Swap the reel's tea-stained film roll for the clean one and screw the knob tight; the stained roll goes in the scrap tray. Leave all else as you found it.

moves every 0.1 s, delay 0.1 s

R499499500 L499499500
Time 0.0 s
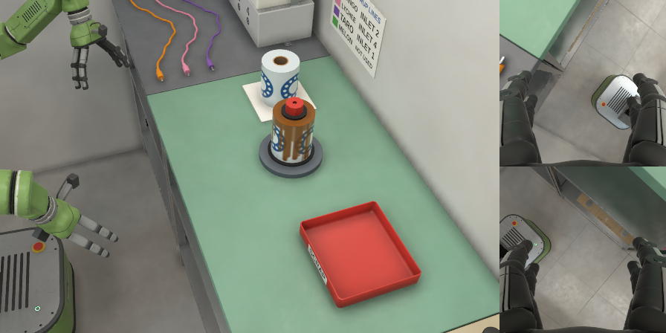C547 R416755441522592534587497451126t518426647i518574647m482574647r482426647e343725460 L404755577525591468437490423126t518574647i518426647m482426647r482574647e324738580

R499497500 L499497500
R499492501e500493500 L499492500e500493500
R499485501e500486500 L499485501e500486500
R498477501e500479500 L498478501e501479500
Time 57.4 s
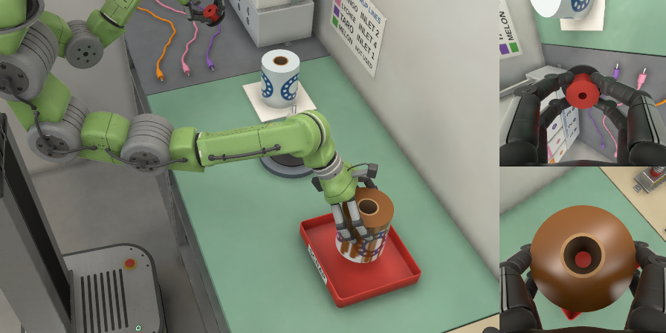C547 R568747444555582485473501404094t519444647i518555647m482556647r482445647e456706457 L480724605547585524418552475019t519517644i518482645m482481645r482520645e398721563

R498520500 Li502531483m502530485r502467483
R497514500 Li502531483m502530485r502467483
R497507501 Li502531483m502530485r502467483
Li502531483m502530485r502467483
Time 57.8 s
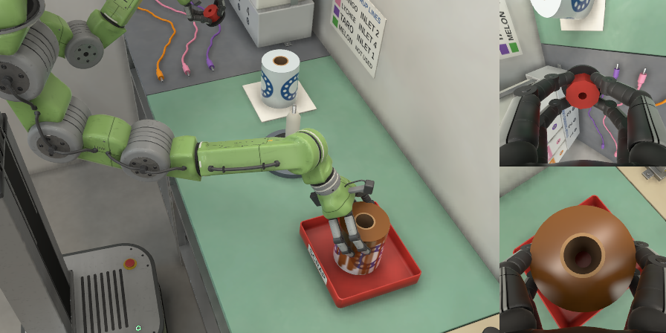C547 R568757444555582485473500404094t519444647i518555647m482556647r482445647e455708457 L480724605547585524418552475019t519517644i518482645m482481645r482520645e398721563

Li502531483m502530485r502467483
Rt500523500i501457495r501543495 Li502531483m502530485r502467483
Li502531483m502530485r502467483
R499500500t500512501i500478500m500477500r500522500 Li502531483m502530485r502467483
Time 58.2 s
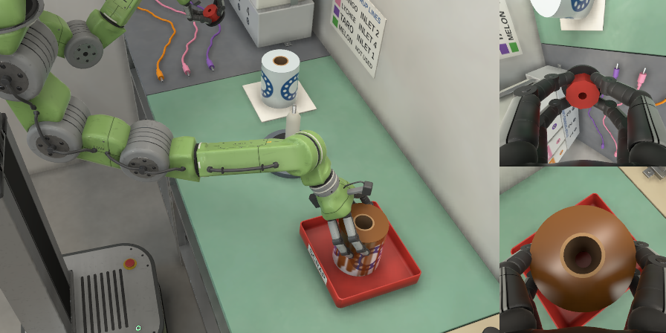C547 R567757444555582485474500404094t519444647i518555647m482556647r482445647e455708457 L480724605547585524418552475019t519517644i518482645m482481645r482520645e398721563

Rt499500500i500500501m500500501r500500501 Li502531483m502530485r502467483
R498499500t500499500i500501500m500501500r500499500 Li502531483m502530485r502467483
Rt500499500i500501500m500501500r500498500 Li502531483m502530485r502467483
R498498499t500498500i500501500m500501500r500498500 Li502531483m502530485r502467483
Rt500498500i500502500m500502500r500498500 Li502531483m502530485r502467483
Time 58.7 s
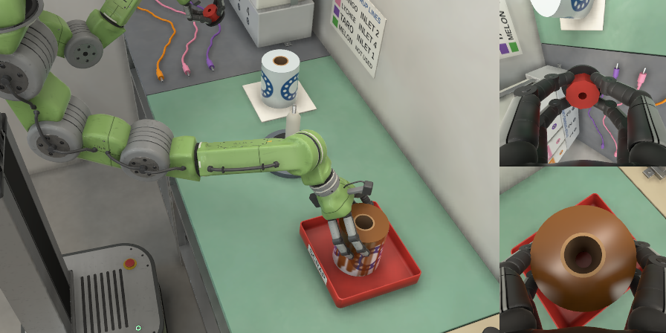C547 R568757444555582485473500404100t518442647i518558647m482559647r482443647e455708457 L480724605547585524418552475019t519517644i518482645m482481645r482520645e398721563

R497490500t500492500i500509500m500508500r500491500 Li502531483m502530485r502467483
R494478501t500488500i500513500m500512500r500487500 Li502531483m502530485r502467483
R492464501 Li502531483m502530485r502467483
R489453501500500500500 Li502531484m502530486r502467483
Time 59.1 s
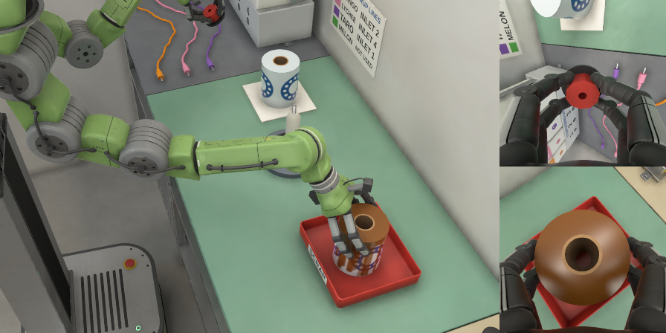C547 R566751444556582485473500404121t518431647i518568647m482568647r482432647e454707457 L480724605547585524418552475019t519517644i518482645m482481645r482520645e398721563

R489445501 Li502531484m502530486r502467483
R488444502 Li502531483m502530485r502467483
R487446508500499501500 Li502531483m502530485r502467483
R485452519500497501500 Li502531483m502530485r502467483
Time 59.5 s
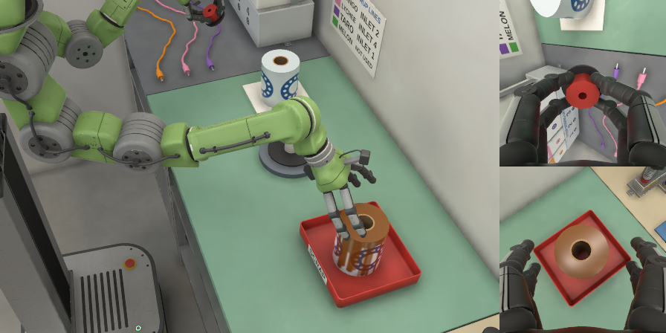C547 R562729445556581485474500404126t518428647i518571647m482571647r482429647e453701457 L480724605547585524418552475019t519517644i518482645m482481645r482520645e398721563

R483465533500494500500 Li502531484m502530486r502467483
R481482545500491500500 Li502531484m502530486r502467483
R481494553500490500500 Li502531483m502530485r502467483
R482499555500489501500 Li502531483m502530485r502467483
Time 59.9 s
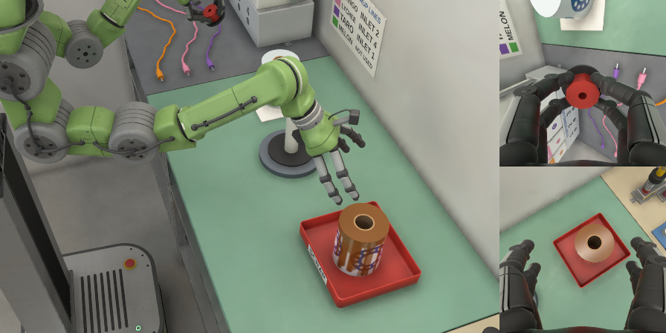C547 R555717459558581490483500401126t518428647i518571647m482571647r482429647e448700462 L480724605547585524418552475019t519517644i518482645m482481645r482520645e398721563

R483500555500489501500e489501515 Li502531483m502530485r502467483
R483500555501489500500e489501514 Li502531484m502530486r502467483
R482500555501489500500e489502514 Li502531484m502530486r502467483
R482500553501489500500e492502514 Li502531484m502530486r502467483
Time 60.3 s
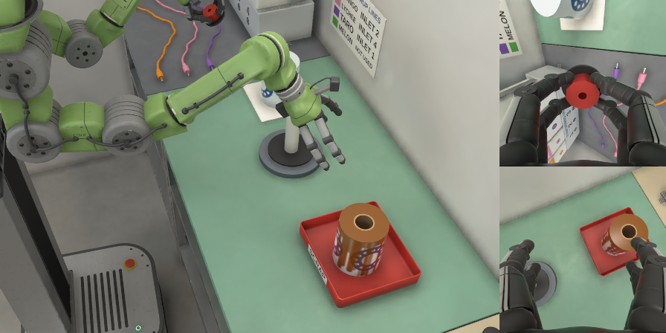C547 R548717482559581499498500400126t518428647i518571647m482571647r482429647e443701468 L480724605547585524418552475019t519517644i518482645m482481645r482520645e398720563

R482500553500489500500e493501514 Li502531483m502530485r502467483
R482500553500489500500e494501514 Li502531483m502530485r502467483
R482499554501489499500e496500514 Li502531484m502530486r502467483
R483499554501489499500e497500515 Li502531484m502530486r502467483
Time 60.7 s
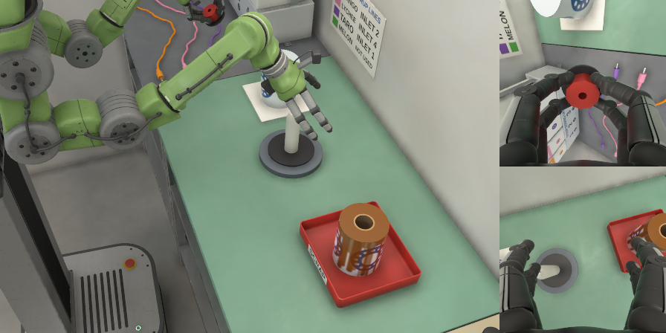C547 R541717505558581508513500401126t518428647i518571647m482571647r482429647e440701474 L480724605547585524418552475019t519517644i518482645m482481645r482520645e398720563

R483500554501489500500e499499516 Li502531484m502530486r502467483
R483500553501489500500e500498516 Li502531483m502530485r502467483
R482500552501489500500e500497517 Li502531483m502530485r502467483
R482499553500489499500e501497518 Li502531484m502530486r502467483
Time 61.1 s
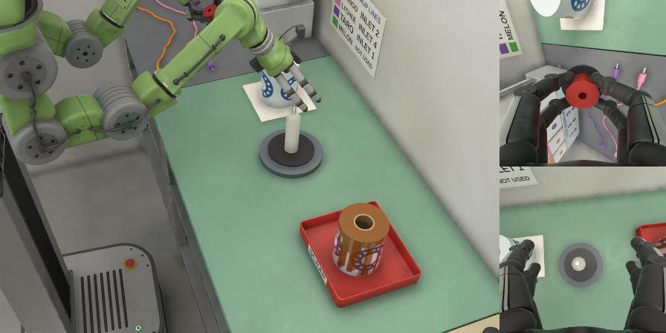C547 R534718528557580517528500404126t518428647i518571647m482571647r482429647e439700481 L480724606547585524418552475019t519517644i518482645m482481645r482520645e398720563

R482499553500489499500e502496519 Li502531484m502530486r502467483
R483499553501489499500e502495520 Li502531484m502530486r502467483
R483499553501489500500e502493520 Li502531484m502530486r502467483
R483500553501489500500 Li502531484m502530486r502467483
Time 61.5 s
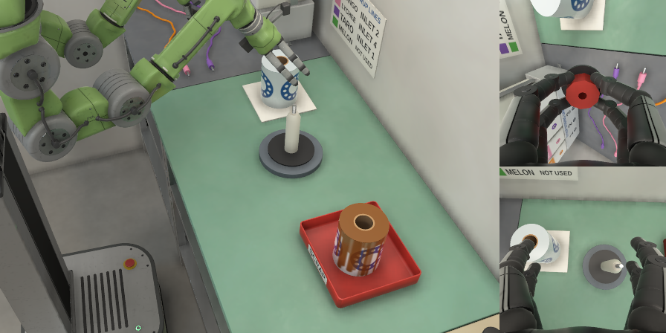C547 R527718550555580525543500410126t518428647i518571647m482571647r482429647e440698489 L480724606547585524418552475019t519517644i518482645m482481645r482520645e398720563

R483504552501490499500 Li502531484m502530486r502467483
R485513549501490499500 Li502531484m502530486r502467483
R490525541501492500500 Li501531484m502530486r501467483
R495538528501494500500 Li501531484m502530486r501467483
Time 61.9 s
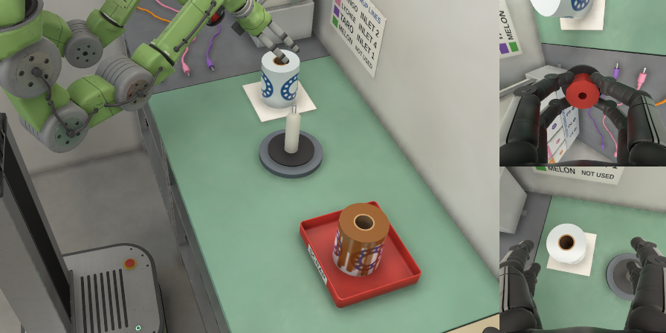C547 R521721572551580533555499416126t518428647i518571647m482571647r482429647e440697498 L480724606547585524418552475019t519517644i518482645m482481645r482520645e398720563

R499542515 Li501531484m502530486r501467483
R502537504 Li501531484m502530486r501467483
R502523499 Li501531484m502530486r501467483
R501511498 Li501531484m502530486r501467483
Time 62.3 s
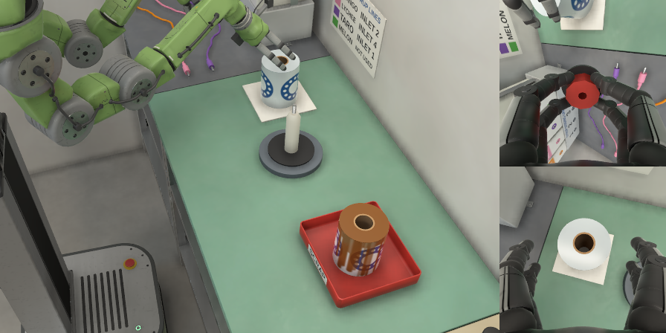C547 R521737579549580535558500418126t518428647i518571647m482571647r482429647e440701499 L480724606547585524418552475019t519517644i518482645m482481645r482520645e398720563

Li501531484m502530486r501467483
R499499498 Li501531484m502530486r501467483
Li501531484m501530486r501467483
R502505500 Li501531484m501530486r501467483
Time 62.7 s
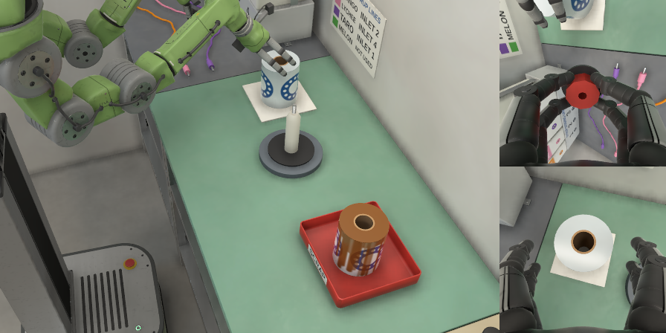C547 R521739579549580535558500419126t518428647i518571647m482571647r482429647e440702499 L480724606547585524418552475019t519517644i518482645m482481645r482520645e398720563

R508516504 Li501531484m501530486r501467483
R512526506 Li501531484m501530486r501467483
R513532507 Li501531484m501530486r501467483
R511532506 Li501531484m501530486r501467483
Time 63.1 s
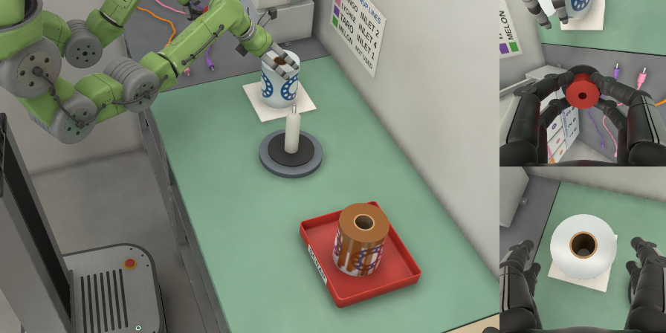C547 R525746581549580535558500418126t518428647i518571647m482571647r482429647e443702502 L480724606547585524418552475019t519517644i518482645m482481645r482520645e398720563

R507528504 Li501531484m501530486r501467483
R503518502 Li501531484m501530486r501467483
R500508500 Li501531484m501530486r501467483
Li501531484m501530486r501467483
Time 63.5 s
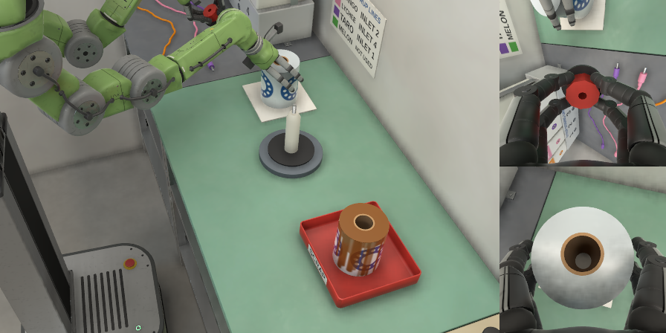C547 R528757583549580535558500418126t518428647i518571647m482571647r482429647e445703503 L480724606547585524418552475019t519517644i518482645m482481645r482520645e398720563

R499499498 Li501531484m501530486r501467483
Li501531484m501530486r501467483
Li501531484m501530486r501467483
Li501531484m501530486r501467483
R500499497 Li501531484m501530486r501467483
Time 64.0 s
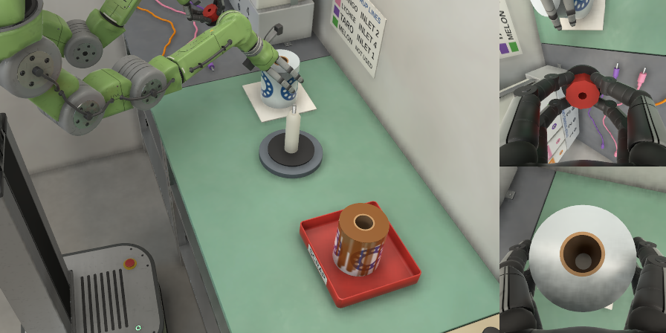C547 R528757583549580535558500418126t518428647i518571647m482571647r482429647e445703503 L480724606547585524418552475019t519517644i518482645m482481645r482520645e398720563

Li501531484m501530486r501467483
Li501531484m501530486r501467483
Li501531484m501530486r501467483
Li501531484m501530486r501467483
Rt500502500i500498500m500498500r500501500 Li501531484m501530486r501467483
Rt500507500i500493500m500493500r500507500 Li501531484m501530486r501467483
Rt500511500i500489500m500489500r500511500 Li501531484m501530486r501467483
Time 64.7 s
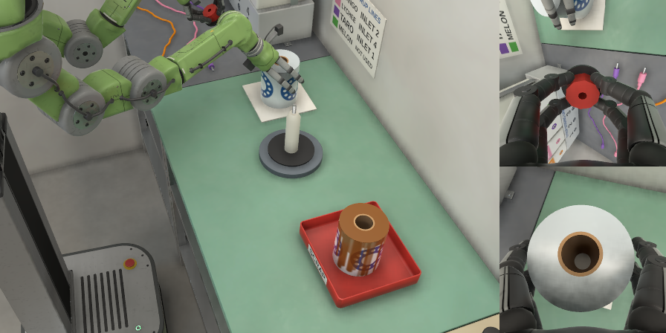C547 R528757583549580535558500419124t518429647i518570647m482570647r482429647e445703503 L480724606547585524418552475019t519517644i518482645m482481645r482520645e398720563

Rt500510499i500489499m500489499r500511499 Li501531484m501530486r501467483
Rt500508499i500490499m500489499r500510499 Li501531484m501530486r501467483
Rt500505500i500491500m500491500r500509500 Li501531484m501530486r501467483
Rt500500501i500495500r500499500 Li501531484m501530486r501467483
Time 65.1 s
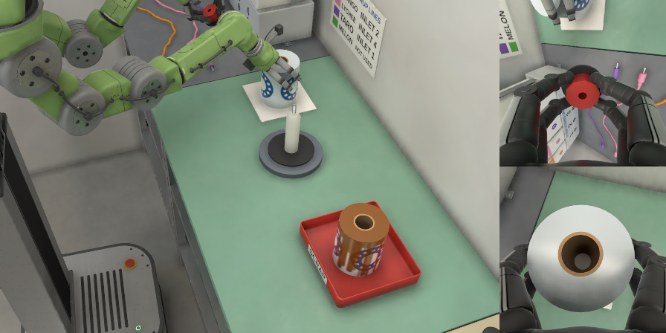C547 R528757583549580535558500419099t518441646i518556646m482557646r482441646e445703503 L480724606547585524418552475019t519517644i518482645m482481645r482520645e398720563

Ri500493501m500492501r500508501 Li501531484m501530486r501467483
Rt500511502i500477500m500476500r500525501 Li501531483m501530485r501467483
Rt500525501i500463497m500461497r500542497 Li501531483m501530485r501467483
Rt500529500i500459494m500457494r500546495 Li501531484m501530486r501467483
R499490498i500458494m500456494 Lt499483493i501531484m501530486r501467483
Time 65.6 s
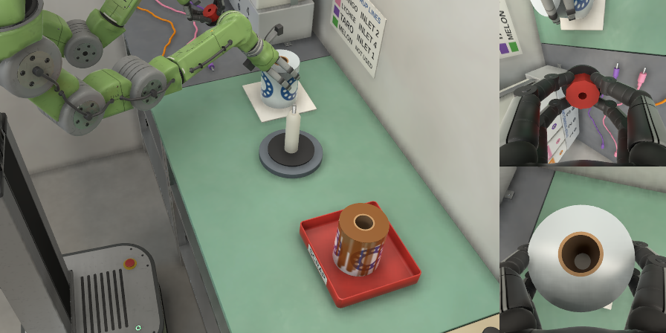C547 R528757583549580535558500419095t518442647i518554647m482555646r482443647e445703503 L480724606547585524418552475019t519517644i518482645m482481645r482520645e398720563

R500479498t500525500 Li501531484m501530486r501467483
R501461499 Li501531484m501530486r501467483
R500447500 Li501531483m501530485r501467483
R497439498 Li501531483m501530485r501467483
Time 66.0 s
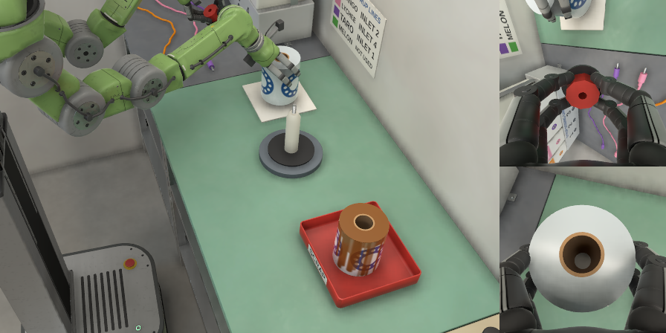C547 R528748582549580535558500418094t519443647i518554647m482555646r482444647e445700503 L480724606547585524418552475019t519517645i518482645m482481645r482520645e398720563

R497438495 Li501531483m501530485r501467483
R499440491501501499500 Li501531484m501530486r501467483
R501444484501503499500 Li501531484m501530486r501467483
R502448475500504500500 Li501531483m501530485r501467483
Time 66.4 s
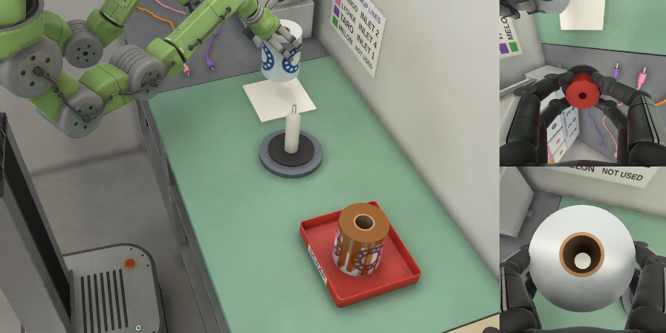C547 R528726580550579535557500418094t519443647i518554647m482555647r482444647e445694502 L480724606547585524418552475019t519517645i518482645m482481645r482520645e398720563

R503452467500505500500 Li501531483m501530485r501467483
R503462458500507500500 Li501531483m501530485r501467483
R503471452500508499500e497496481 Li501531484m501530486r501467483e501501501
R504480447500508499500e497501477 Li501531484m501530486r501467483
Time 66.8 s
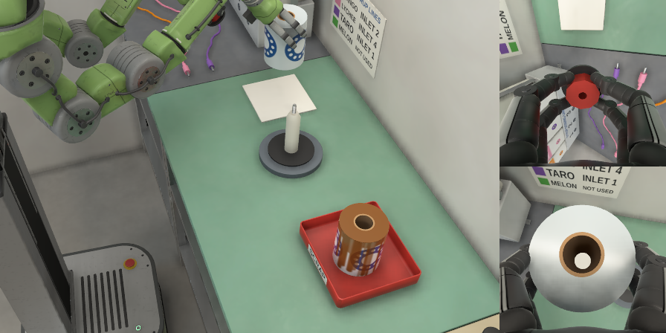C547 R529710566552580531550500414094t519443647i518554647m482555646r482444647e445691496 L480724606547585524418552475019t519517645i518482645m482481645r482520645e398721563

R504487446500508500500e496504477 Li501531484m501530486r501467483
R504492446500509500500e496506477 Li501531483m501530485r501467483
R505493446500509500500e495505478 Li501531483m501530485r501467483
R505495446500509500500e495506478 Li501531483m501530485r501467483
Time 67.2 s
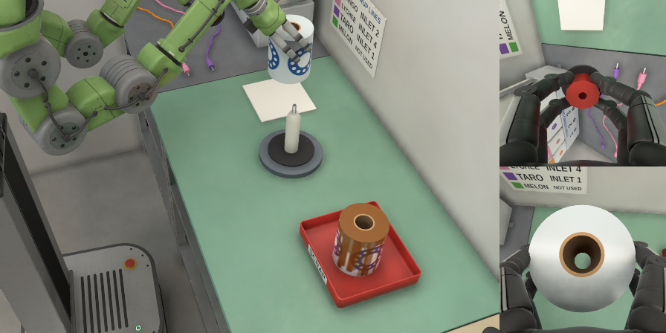C547 R532707545556579525540501409094t519443647i518554647m482555646r482444647e442694486 L480724606547585524418552475019t519517645i518482645m482481645r482520645e398720563

R504497449499508500500e495506480 Li501531483m501530486r501467483
R502503459499507500500e495507484 Li501531483m501530486r501467483
R501508472500505499500e494507488 Li501531483m501530486r501467483
R500507486e497505494 Li501531484m501530486r501467483
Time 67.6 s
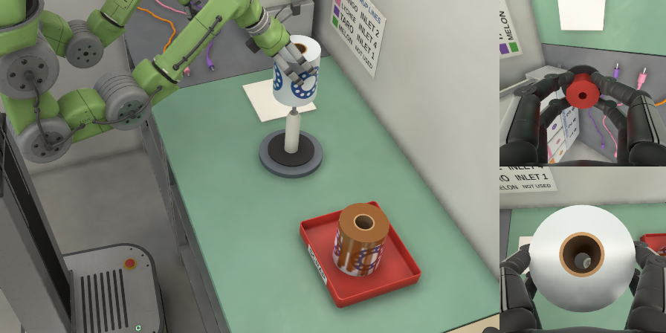C547 R534709526557580519531500405094t519443647i518554647m482555646r482444647e439698479 L480724605547585524418552475019t519517645i518482645m482481645r482520645e398721563

Re499501498 Li501531484m501530486r501467483
Li501531483m501530486r501467483
Li501531483m501530486r501467483
Li501531483m501530486r501467483
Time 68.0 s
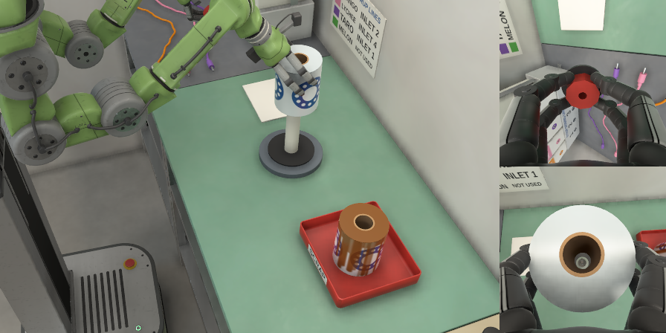C547 R534711524558579518530500405094t519443647i518554647m482555646r482444647e439698478 L480724606547585524418552475019t519517645i518482645m482481645r482520645e398721563

Li501531483m501530486r501467483
R497496498500500500500 Li501531483m501530486r501467483
Li501531483m501530486r501467483
R497496499 Li501531483m501530486r501467483
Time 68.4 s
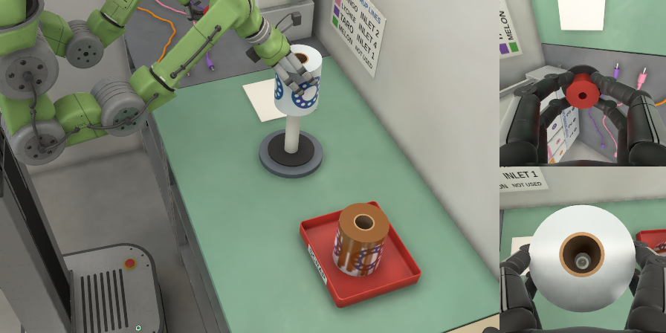C547 R534710524558579518530500404094t519443647i518554647m482555646r482444647e439698478 L480724605547585524418552475019t519517645i518482645m482481645r482520645e398721563

Li501531483m501530486r501467483
Li501531483m501530486r501467483
Li501531483m501530486r501467483
R498501499 Li501531483m501529486r501467483
R497512500 Li501531483m501529486r501467483
R497521500 Li501531483m501530486r501467483
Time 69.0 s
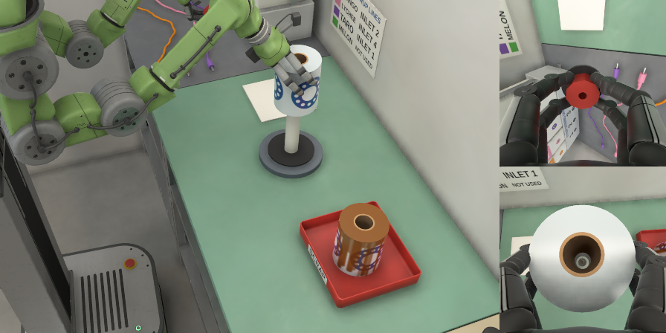C547 R534713524558579518530500404094t519443647i518554647m482555646r482444647e438699478 L480724606547585524418552475019t519517645i518482645m482481645r482520645e398721563

R497524500 Li501531483m501530486r501467483
R498523500 Lt499483492i501531483m501530486r501467483
R498524499 Li501531483m501529486r501467483
R498526499 Li501531483m501529486r501467483
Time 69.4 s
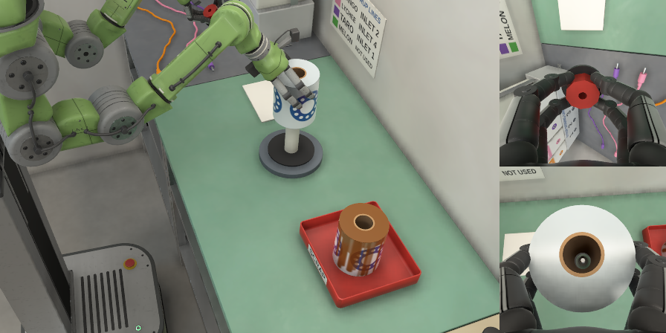C547 R534724525558579518530500404094t519443647i518554647m482555646r482444647e436704477 L480724606547585524418552475019t519517645i518482645m482481645r482520645e398721563

R497533499 Li501531483m501529486r501467483
R498538499 Li501531484m501530486r501467483
R498540499 Li501531484m501530486r501467483
R498536499 Li501531483m501529486r501467483
